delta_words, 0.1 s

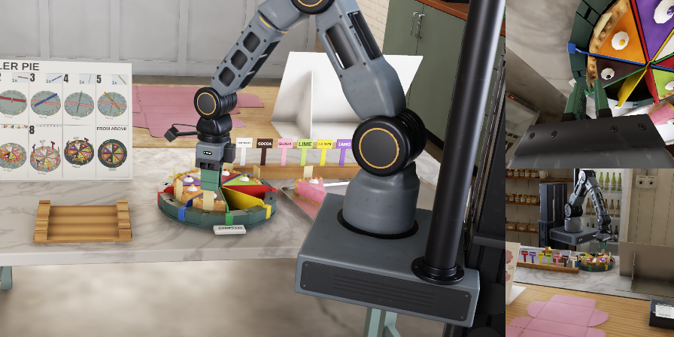R -44 623 1519, 0 100 0, 19 0 98, 16. Base. Camera 721, 3 36 93, 100 -8 0

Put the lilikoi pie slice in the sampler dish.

R right 21 up 11 away 8 cw 9 B500500500
